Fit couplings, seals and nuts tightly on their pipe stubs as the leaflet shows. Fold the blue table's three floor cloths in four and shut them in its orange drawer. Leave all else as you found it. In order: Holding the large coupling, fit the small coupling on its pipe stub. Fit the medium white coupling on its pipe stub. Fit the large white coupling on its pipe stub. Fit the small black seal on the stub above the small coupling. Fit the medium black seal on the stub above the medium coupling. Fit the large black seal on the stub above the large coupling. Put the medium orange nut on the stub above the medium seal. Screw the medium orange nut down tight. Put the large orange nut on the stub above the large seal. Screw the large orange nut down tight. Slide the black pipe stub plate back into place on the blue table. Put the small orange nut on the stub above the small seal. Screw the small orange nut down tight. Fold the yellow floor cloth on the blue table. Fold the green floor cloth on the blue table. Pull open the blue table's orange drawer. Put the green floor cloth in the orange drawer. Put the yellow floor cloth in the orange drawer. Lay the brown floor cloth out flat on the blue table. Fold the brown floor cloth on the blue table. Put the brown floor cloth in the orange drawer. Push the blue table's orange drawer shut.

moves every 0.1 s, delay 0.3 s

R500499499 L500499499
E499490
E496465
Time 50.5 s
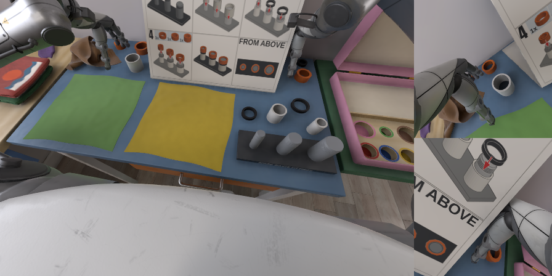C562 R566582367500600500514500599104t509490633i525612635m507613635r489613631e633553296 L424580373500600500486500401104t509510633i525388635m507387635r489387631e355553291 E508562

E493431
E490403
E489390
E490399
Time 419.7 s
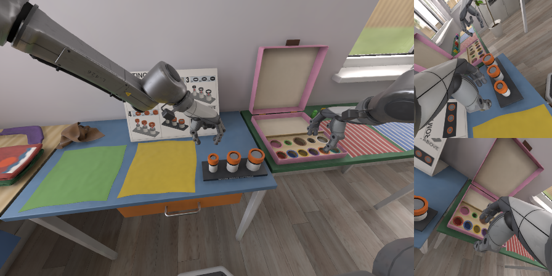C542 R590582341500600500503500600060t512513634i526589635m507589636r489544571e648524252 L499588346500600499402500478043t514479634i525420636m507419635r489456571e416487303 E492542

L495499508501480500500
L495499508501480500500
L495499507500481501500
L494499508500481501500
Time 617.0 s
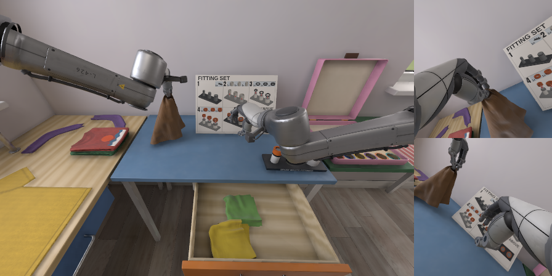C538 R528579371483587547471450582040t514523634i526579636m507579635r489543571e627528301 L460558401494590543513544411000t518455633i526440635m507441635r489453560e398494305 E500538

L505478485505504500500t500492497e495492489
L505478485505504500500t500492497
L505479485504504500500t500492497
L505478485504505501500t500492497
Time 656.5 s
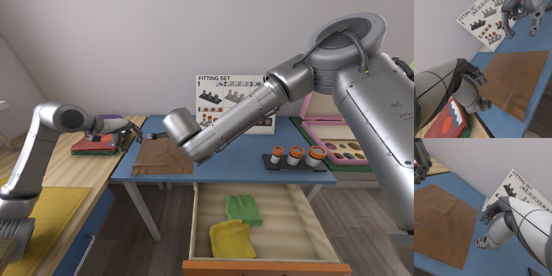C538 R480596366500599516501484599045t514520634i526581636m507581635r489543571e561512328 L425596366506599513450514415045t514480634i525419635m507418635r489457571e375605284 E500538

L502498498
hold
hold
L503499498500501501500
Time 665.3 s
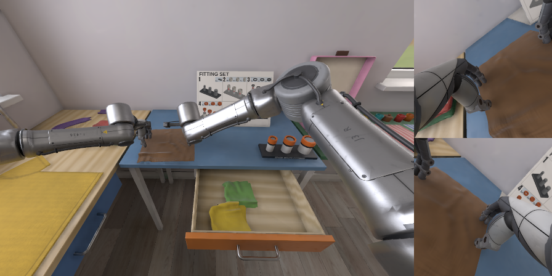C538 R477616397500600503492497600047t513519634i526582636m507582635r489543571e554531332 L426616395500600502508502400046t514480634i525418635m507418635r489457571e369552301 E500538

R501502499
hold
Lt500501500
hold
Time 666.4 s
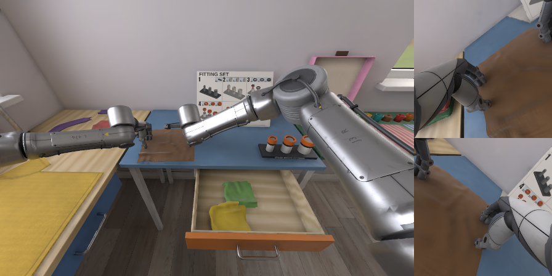C538 R477618398500600503492497600046t513519634i526581636m507581635r489543571e554533333 L426618395500600502508502400044t514479634i525418635m507419635r489457571e369553302 E500538

Rt500506499i499497499m499497499r500500497 Lt500496500i500502500m500502500r500500497
Rt500506499r500500497 Lt500497500r500500497
Rt500505500i500498500m500498500r500500497 Lt500496500i500502500m500502500r500499497
Rt500500501m500499501r500500503 Li500502500m500502500
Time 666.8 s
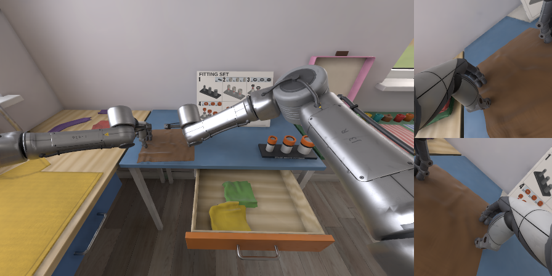C538 R477618398500600503492497600042t514521634i526579635m507579635r489543571e554533333 L426618395500600502508502400037t514475633i525421635m507422635r489456568e369553302 E500538

Ri500501501m500500501 Lt500496499m500502500
R501502499500500500500t500504500i500499500m500498500r500501501 Lt500496499i500502500m500502500r500499499
Rt500505499i500498499m500497499r500500497 Lt499503501i500500501m500499501r500501506
Rt500505499i500497499m500497499r500500497 Li500499500r500502507
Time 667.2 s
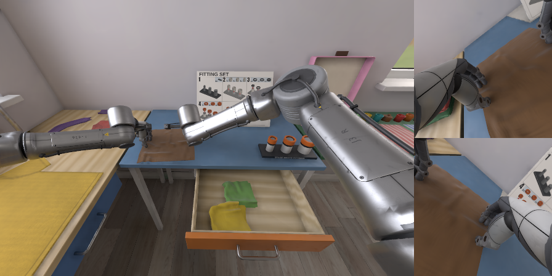C538 R477618398500600503492497600036t514525634i525576635m507577635r489543570e554533333 L426618395500600502508502400033t515473634i525424635m507424635r489456564e369553302 E500538

Ri500498500r500500497 Lt499505501r500501506
Rm500499500r500500497 Lt500501500i500502500m500501500
Rt500502500m500499500 Lt500496499i500504500m500503499r500499499
Rt500502500i500499500r500501498 Lt500495499r500500497
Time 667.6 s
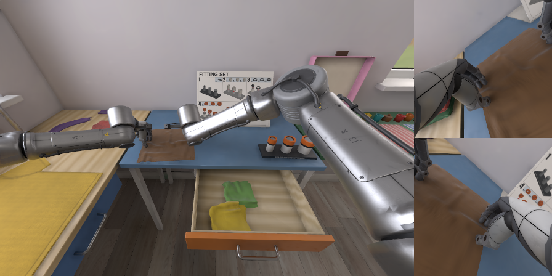C538 R477618398500600502492498600030t515528633i525574634m507574634r489544568e554533333 L426618395500600502508502400032t515472634i525424635m507424635r489457570e369554302 E500538

Rt500503500m500499500 Lt500496499r500500497
Rt500503500i500499500m500499500r500501499 Lt500497500i500502500m500502500r500500497
Ri500499500m500499500r500501499 Lt500498500r500500497
Rt500502500i500499500m500499500 Lt500498500r500500497
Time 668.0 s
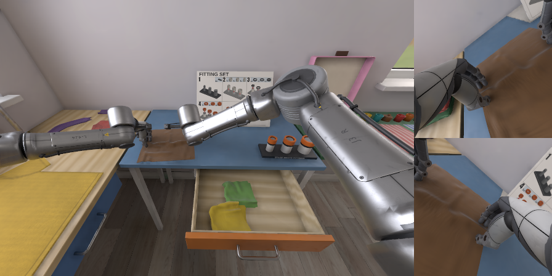C538 R477618398500600502492498600028t515529633i525573635m506573634r489544565e554533333 L426618395500600502508502400026t515469633i525427635m507427635r489456569e369554302 E500538

Rt500502500i500499500m500499500 Lt500498500i500502500m500502500r500499497
Rt500502500i500499500m500499500 Lt500498500
Rt500502500i500499500m500499500 Lt500498500i500502500r500499499
Rt500502500i500499500m500498500 Lt500498500i500502500m500502500
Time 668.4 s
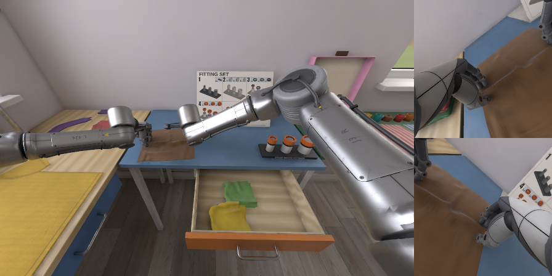C538 R477618398500600502492498600025t515531633i525572635m506572634r489545564e554533333 L426618395500600503508503400023t516467633i525429635m507428635r489456565e369554302 E500538

Rt500502500i500499500 Lt500498500
Rt500502500i500499500 Lt500498500i500502500m500502500
Rt500502500i500498500m500499500 Lt500498500i500503500
Rt500502500 Lt500498500m500502500
Rt500502500m500499500 Lt500498499i500503499
Rt500502500i500499500m500499500 Lt500498499m500502499
Rt500506498i500497499m500497499r500500499 Lt500494499i499504499m500503499r500500499
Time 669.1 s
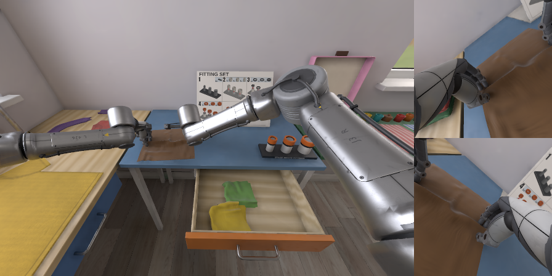C538 R477618398500600502492498600020t516533633i525570635m506570634r489545564e554533333 L426618395500600503508503400016t516464633i525432635m507432635r489455564e369554301 E500538

Rt500508498i500496499m500496499r500500498 Lt500493499m500504499r500499498
Rt500507498r500501498 Lt500494498r500499498
Rt499504500r500501498 Lt500496499i500503500m500503500r500499498
Rt499502500i500498500m500498500 Lt499497500
Rt499502500 Lt499498500
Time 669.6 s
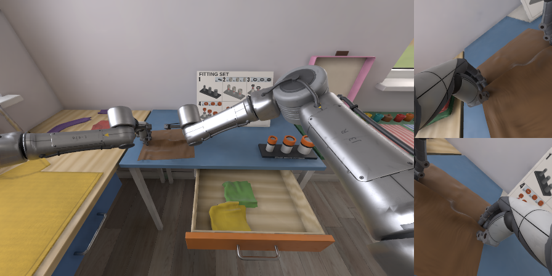C538 R478619398500600502492498600012t517538632i525566634m506566634r489546563e554533333 L426618395500600503508503400005t517458632i525437634m507436634r489455563e369554301 E500538

Rt499503499i499497500m500498500 Lt499497499i500503499m500503499
Rt499503499m500498500 Lt500496499i500504499
Rt499502500m500498500 Lt500496499
Rt499502500i500498500m500498500 Lt500496499
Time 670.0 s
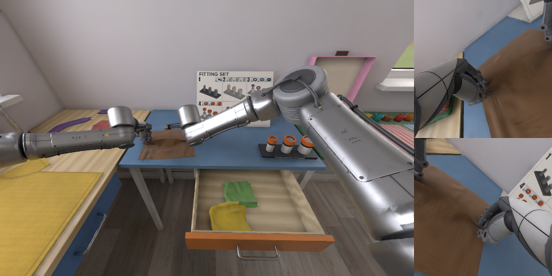C538 R478619398500600503492497600005t517542632i525564634m506564633r489546561e554533333 L426618395500600503508503400001t518455632i525439635m507438634r489454561e369554301 E500538

Rt499502500 Lt500496499m499503499
Rt499503499i500497499m500498499 Lt500496499
Rt499503499m500497499 Lt500495499
Rt499503499 Lt500495498i499504499
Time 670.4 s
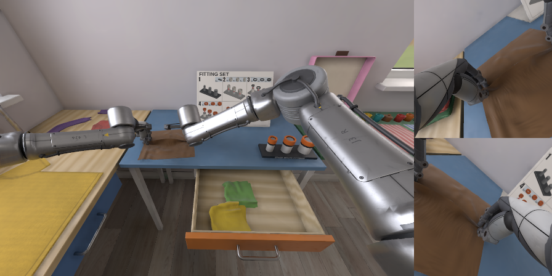C538 R478619398500600503492497600001t518544632i525562634m506562634r489546561e554533333 L426618395500600503508503400000t518455632i525439635m507439634r489454561e369554301 E500538

Rt499503499i500498500 Lt500495498m500503499
Rt499503499 Lt500495498
Rt499503499 Lt500495498
R500499499t499502500 Lt500495498
R500496499t499501500i500499500m500499500 Lt500495498
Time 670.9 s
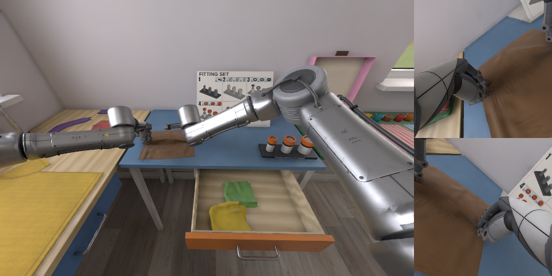C538 R478619398500600503492497600000t518544632i525561634m506561634r489546561e554533333 L426618395500600503508503400000t518455632i525440635m506439634r489454561e369554301 E500538

R501494499t499500500 Lt500495498
R501493499t499496501i500503501m500503501r500498504 Lt500495498
R501494500499500500500t498492502i501506501m500506502r500499507 Lt500494498
R501495501498500500500t498488502i501509501m500510502r500498509 Lt500494499
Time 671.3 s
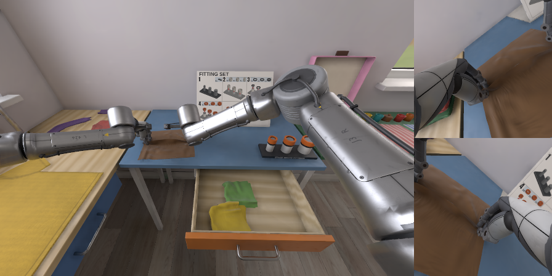C538 R477618398500600503492497600000t518544632i525560634m506560634r489546561e554533333 L426618395500600503508503400000t518455632i525440635m506440634r489454561e369554301 E500538

R501496500497500500500t499494501i500504500m500504501 Lt500494499
R501498500t499494500i500504500m500504500r500499504 Lt500494498m500503499
Rt499493500i500506500m500506500 Lt500494498i499505499
Rt499492500i500507500m500507500 Lt500494498m500504499
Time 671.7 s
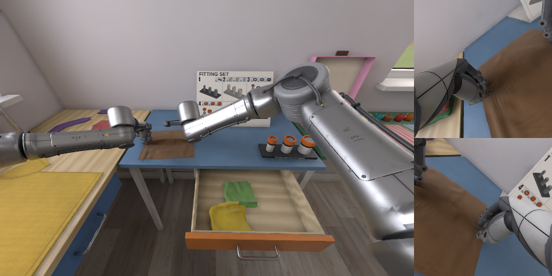C538 R477616398500600501492499600017t516535634i526568635m506568636r489544569e554532332 L426618395500600503508503400000t518455633i525440635m506440634r489454561e369554301 E500538

Rt499495500 Lt500494498
Lt500493498
Lt500493498m500504499
Lt500493498i499505498
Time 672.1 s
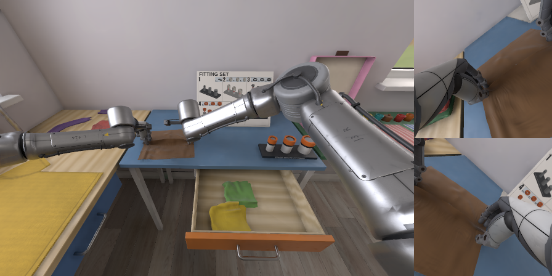C538 R477616398500600499492501600031t515527634i526574635m507574636r489544572e554532332 L426618395500600503508503400000t518455633i525440635m506440634r489454561e369554301 E500538

Rt500497500i500503500m500503500 Lt500492497
Rt499496500i500504500m500504500 Lt500492497
Lt500492497
Lt500492497
Lt500492497
Lt500492497
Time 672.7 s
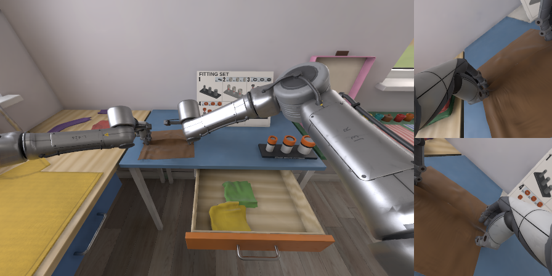C538 R477616398500600499492501600038t514524634i526578635m507578636r489544572e554532332 L426618395500600503508503400000t518455633i525440635m507441635r489454561e369553301 E500538

R501499500t500497500i500503500m500503500 Lt500492497
Lt500492497
Lt500492497
Ri500501500 Lt500492497
Lt500492497
Lt500492497
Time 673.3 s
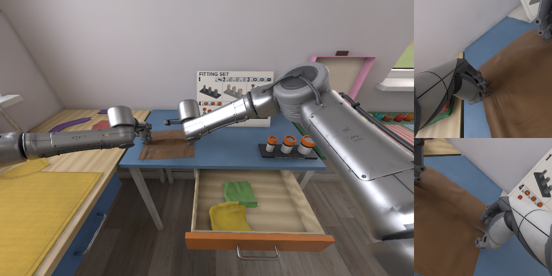C538 R477616398500600499492501600045t514520634i526582635m507582636r489544572e554532332 L426618395500600503508503400000t518455633i525440635m507441634r489454561e369553301 E500538

R501499500 Lt500492497
Lt500492497
Lt500492497
Lt500492497
Lt500492497
Lt500492497
Lt500492497
Rt501504500i500497500m500496500 Lt500492497
R500499500t501505500i500493500m500494500 Lt500492497
R500499501t501505500m500494500 Lt500492497
R500499501t501504500i500495500m500494500 Lt500492497
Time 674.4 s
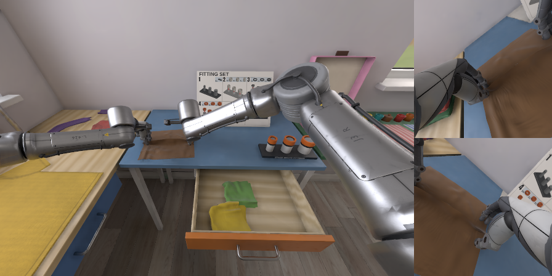C538 R477616398500600499492501600047t513519634i526582635m507582636r489544572e554532332 L426618395500600503508503400000t518456633i525440635m507441634r489454561e369553301 E500538

R501499501t501504500i500496500 Lt500492497
R501499501t501504500 Lt500492497
R500499501501500500500m500498499r500500499 Lt500492497
Rt500505499i500497500m500497499r500500497 Lt500492497
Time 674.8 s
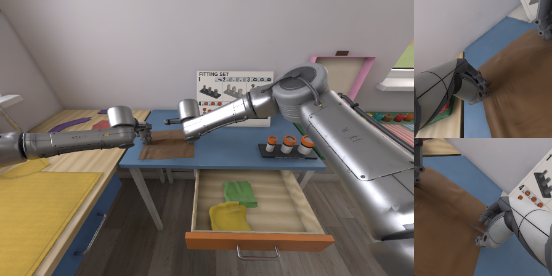C538 R477616399500600499492501600034t514525634i526575635m507575636r489544572e553532332 L426618395500600503508503400000t518456633i525440635m507441634r489454561e369553301 E500538

Rt500499500i500501500m500499500r500499500 Lt500492497
Rt500500501i500501500m500501500r500500501 Lt500492497
R502501499t500499500i500501500 Lt500492497
R501502500 Lt500492497
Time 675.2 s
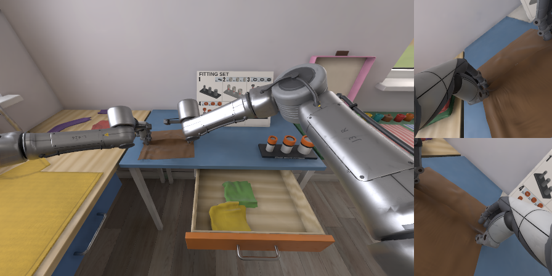C538 R477616400500600500492500600026t515529634i526572635m507571635r489544570e553532332 L426618395500600503508503400000t518456633i525440635m507441634r489454561e369553301 E500538

R501503500 Lt500492497
R501503500 Lt500492497
R501504500e496503500 Lt500492497
R501504501 Lt500492497
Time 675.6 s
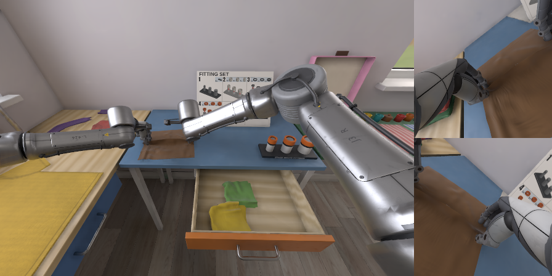C538 R477616400500600500492500600027t515529634i526573635m507572635r489544571e553533333 L426618395500600503508503400000t518456633i525440635m507441634r489454561e369554301 E500538

R500502500 Lt500492497
R501501499 Lt500492497
Lt500492497
Rt500505500i500498500m500498500r500500498 Lt500492497
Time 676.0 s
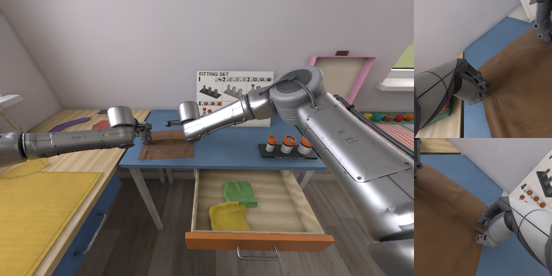C538 R477618400500600500492500600027t515529634i526572635m507572635r489544571e552533333 L426618395500600503508503400000t518456633i525440635m507441634r489454561e369554301 E500538

Rt500505499r500500497 Lt500492497
Rt500505499i500497499r500500497 Lt500492497
Rt500502500i500498500m500499500r500500497 Lt500492497
Ri500499500r500501497 Lt500492497
Rt499499500 Lt500492497
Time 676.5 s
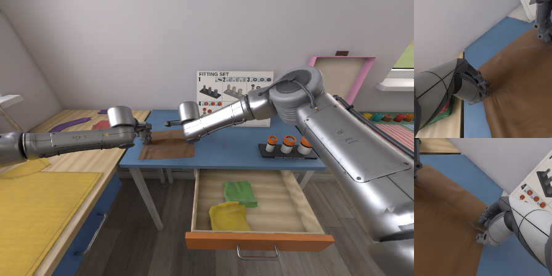C538 R477618401500600500492500600023t516532634i526571635m507571635r489544569e552534333 L426618395500600503508503400000t518456633i525440635m507441634r489454561e369554301 E500538

Rt500501500i500499500m500499500r500501500 Lt500492497
R501501498i500498500 Lt500492497
R501501497t500502500m500498500r500500499 Lt500492497
R501501496t500503500i500498500 Lt500492497
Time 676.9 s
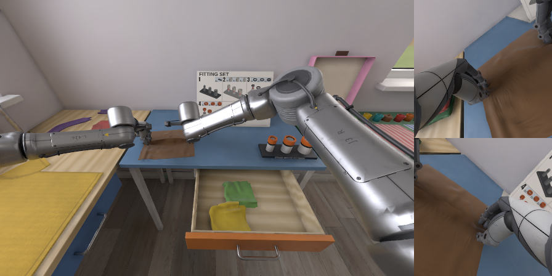C538 R477618401500600500492500600020t516534633i526569635m507570635r489545566e552534333 L426618395500600503508503400000t518456633i525440635m507441634r489454561e369554301 E500538

R501501496m500498500r500500498 Lt500492497
R501501496t500502500i500498500 Lt500492498
R501501496t500502500i500497500m500498500 Lt500492498
R501501496 Lt500492497
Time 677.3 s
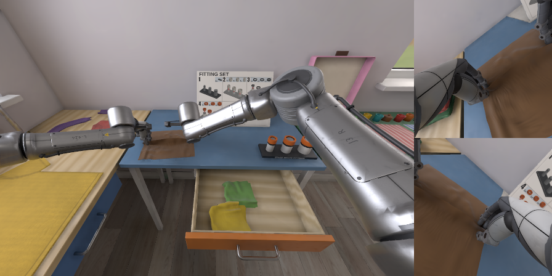C538 R477618400500600501492499600015t516536633i526568635m506568635r489545565e552534333 L426618395500600503508503400000t518456633i525440635m507441634r489454561e369554301 E500538

Rt500502500m500498500 Lt500492497
R501501497i500498500m500498500 Lt500492497
Rr500500499 Lt500492497
Rt500502500i500497500m500498500 Lt500492497
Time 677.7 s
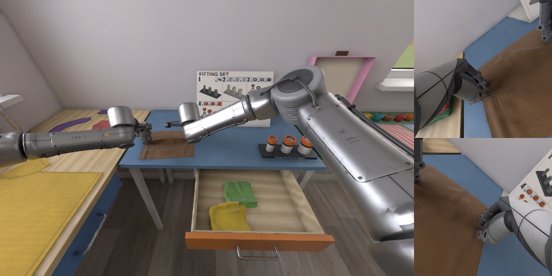C538 R477618399500600501492499600010t517539633i526565635m506565635r489545564e553533333 L426618395500600503508503400000t518455633i525440635m507441634r489454561e369554301 E500538

Lt500492497
Rt500504499i499497499m500497499 Lt500492497
Rt500507498i499495499m500496499r500501499 Lt500492497
Rt500507498i499496499m500496499r500501498 Lt500492497
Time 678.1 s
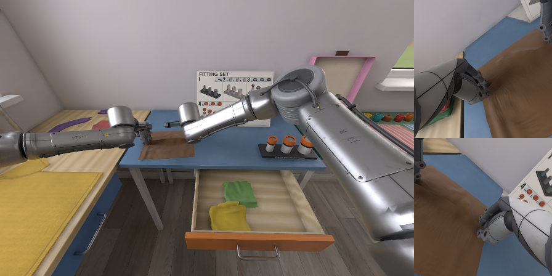C538 R477618399500600501492499600006t517541633i526563635m506563635r489545563e553533333 L426618395500600503508503400000t518456633i525440635m507441634r489454561e369554301 E500538

Rt500506498 Lt500492497
Rt500506498i500497499m500497499r499501498 Lt500492497
Rt500506498 Lt500492497
Rt500506498 Lt500492497
Rt500506498i499497499 Lt500492497
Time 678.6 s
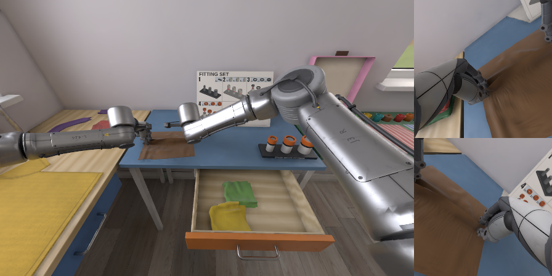C538 R477618399500600500492500600000t518544633i525560635m507560634r489546561e553533333 L426618395500600503508503400000t518456633i525440635m507441634r489454561e369554301 E500538

Rt500506498 Lt500492497
Rt500506498 Lt500492497
Rt500506498 Lt500492497
Rt500506498 Lt500492497
Rt500506498 Lt500492497
Rt500506498 Lt500492497
Rt500506498 Lt500492497
Rt500506498 Lt500492497
Rt500506498 Lt500492497
R501500499t500506498 Lt500492497
R501498499t500506498 L500498499t500492497
R501495499t500506498 L500495499t500492497
R501491499t500506498 L501492499t500492497
R501488499t500506498m500498499 L501488499t500492497
R502486499501500500500t500506498 L501485499501500500500t500492497
R502484499502500500500t500506498i500496499 L501483500502500500500t500492497
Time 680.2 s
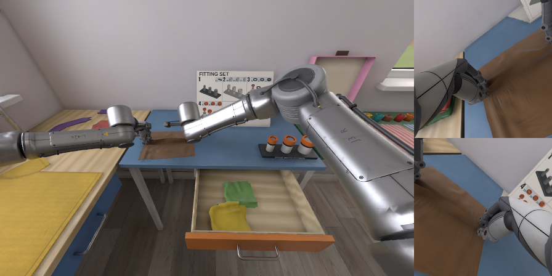C538 R477617398500600500492500600000t518544633i525559635m507559634r488547560e553533332 L426617394500600502508502400000t518456633i525440635m507441634r489454561e369553301 E500538

R502480500504500501500t500506498 L502479500504500500500t500492497
R501477500506500501500t500506498e502488498 L502476501505500501500t500492497
R502476500506501501500t500506498m500497499e501486497 L502475501506500501500t500492497
R502475500506501500500t500506498 L502475501506501501500t500492497
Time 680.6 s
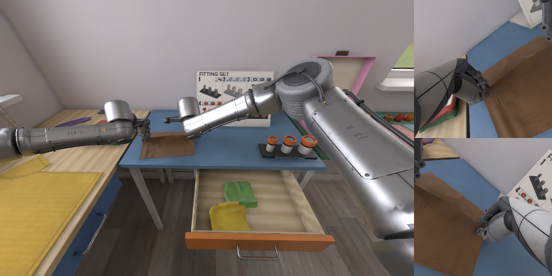C538 R478612399500600502492498600000t518545633i525559635m507559634r488547560e554530332 L426612395500600504508504400000t518456633i525440635m507441634r489454561e369551300 E500538

R502476500506500500500t500506498 L502475500506501500500t500492497
R502476500507500500500t500506498 L502475501506500500500t500492497
R503477500507501501500t500507498 L503476501506500500500t500492497
R504478501506501501500t500507498 L504477502506501501500t500492497e500494500
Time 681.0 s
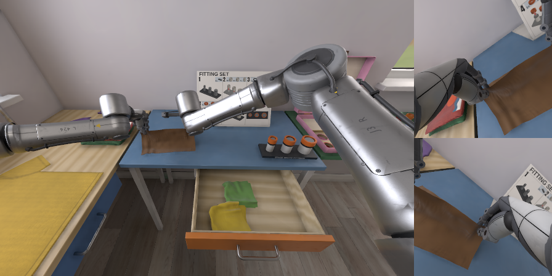C538 R478602400499599511493489599000t518545633i526559635m507558634r488547560e556523331 L427602396499599513507513401000t518456633i525440635m507441634r489454561e367548299 E500538

R506480502506500501500t500507498 L506479503506501501500t500492497e502494502
R509483503506500500500t500507498i499496499 L510483503505501501500t500492497
R515489504505501500500t500507498 L515488505505501500500t500492497
R519491505505502500500t500507498m499496499e512498499 L519490507505501500500t500492497
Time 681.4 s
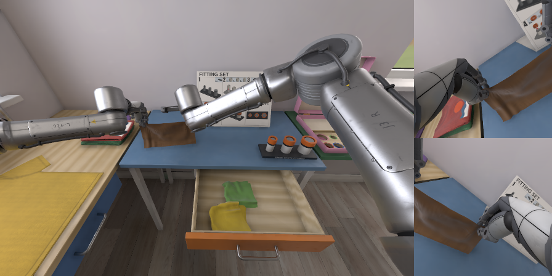C538 R479593401499598520494480598000t518545633i526559635m507559634r488547560e559520330 L428592397498598521506521403000t518456633i525440635m507441634r489454561e366546298 E500538

R523496506505501500500t500507497i499495498e515500499 L523495509505501500500t500492497
R525498507505501500500t500507497e517503499 L525497510505501500500t500492497
R526500507504501501500t500508497e519506500 L526498510505501500500t500492497
R526499507505501501500t500508497e519507500 L526498509505502500500t500492497
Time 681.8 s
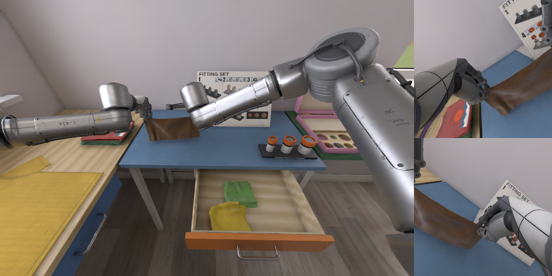C538 R485588403499596528495472596000t518545633i526559635m507558634r488547560e564517329 L434588400499596528505528404000t518456633i525440635m507441634r489454561e369545300 E500538

R526498507505502500500t500508498e518506499 L526498509505502500500t500492497
R526499507505502500500t500508498e517507499 L526499510505501501500t500492497
R526499507504501500500t500508497e517507499 L526498510505501501500t500492497
R527499508505501500500t500508497m500496498e518507498 L526498509505501500500t500492497
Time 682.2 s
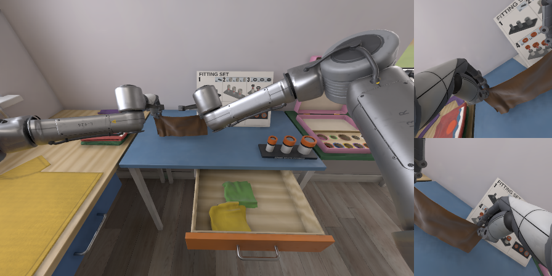C538 R495588407499594535497465594000t518545633i526559635m506558634r488547560e572518328 L444587405499594534503534406000t518456633i525440635m507441634r489454561e374548307 E500538

R526499507505501500500t500508497i499494498e517507498 L526498509505502500500t500492497
R526499507505502500500t500508497e517508498 L525498510506502500500t500492497
R526499507505502501500t500508497e516508498 L526498510506501500500t500492497
R523500507504501500500t500508497 L524499508505501500500t500492497
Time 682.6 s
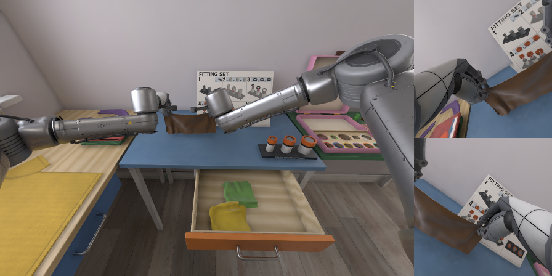C538 R506587410500591541499459591000t518545633i526559635m506558634r488547560e580519327 L455586410499591541501541409000t518456633i525440635m507441634r489454561e381551313 E500538

R515500504t500508497 L515499504t500492497
R505499500501500500500t500508497 Lt500492497
Rt500508497 Lt500492497
Rt500508497 Lt500492497
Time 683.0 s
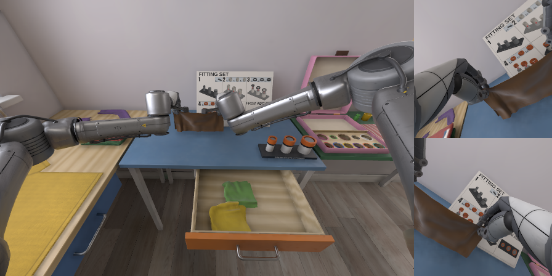C538 R516588414501589546500454589000t518545633i526559635m506558634r488547560e587522325 L465586414500588547499547412000t518455633i525440635m507441634r489454561e389555318 E500538

Rt500508497 Lt500492497
Rt500508497 Lt500492497
Rt500508497 Lt500492497
Rt500508497 Lt500492497
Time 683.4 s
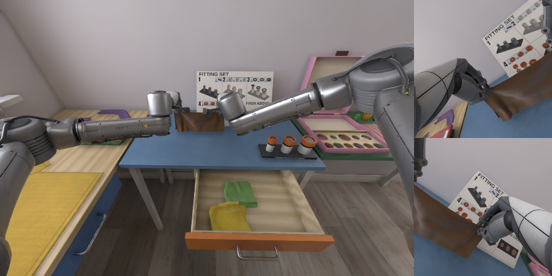C538 R516588414500588547500453588000t518545633i526559635m506558634r488547560e588522325 L465586414500588547499547412000t518456633i525440635m507441634r489454561e390556319 E500538

Rt500508497 Lt500492497
Rt500508497 Lt500492497
Rt500508497 Lt500492497
Rt500508497 Lt500492497
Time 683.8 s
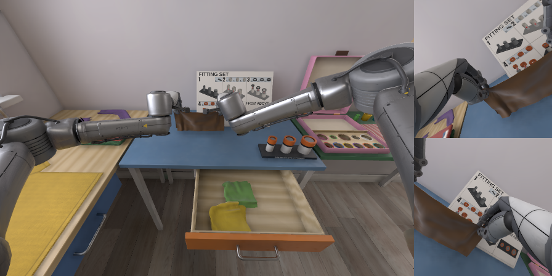C538 R516588414500588547500453588000t518545633i526559635m506558634r488547560e588522325 L465586414500588547499547412000t518456633i525440635m507441634r489454561e390556319 E500538

Rt500508497 Lt500492497
Rt500508497 Lt500492497
Rt500508497 Lt500492497
Rt500508497 Lt500492497
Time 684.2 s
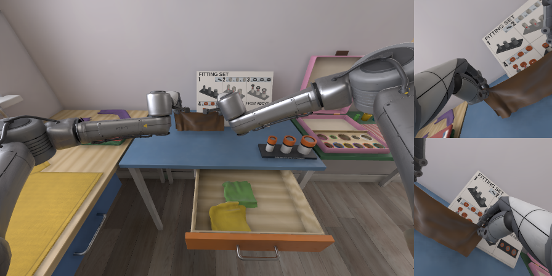C538 R516588414500588547500453588000t518545633i526559635m506558634r488547560e588522325 L465586414500588547499547412000t518456633i525440635m507441634r489454561e390556319 E500538

Rt500508497 Lt500492497
Rt500508497 Lt500492497
Rt500508497 Lt500492497
Rt500508497 Lt500492497
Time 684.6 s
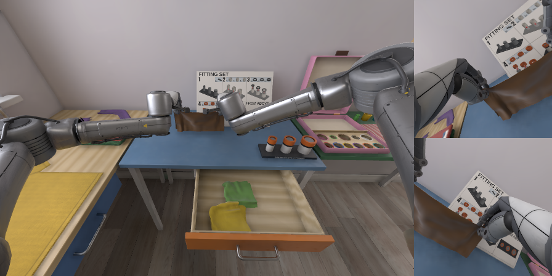C538 R516588414500588547500453588000t518545633i526558635m506558634r488547560e588522325 L465586414500588547499547412000t518455633i525440635m507441634r489454561e390556319 E500538

Rt500508497 Lt500492497
Rt500508497 Lt500492497
Rt500508497 Lt500492497
Rt500508497 Lt500492497
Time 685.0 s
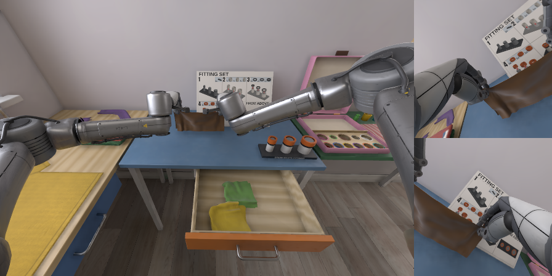C538 R516588414500588547500453588000t518545633i526558635m506558634r488547560e588522325 L465586414500588547499547412000t518455633i525440635m507441634r489454561e390556319 E500538

Rt500508497 Lt500492497e502493502
Rt500508497 L501499499t500492497e502480503
Rt500508497 Lt500492497e502470502
Rt500508497 L501498499t500492497e505464502
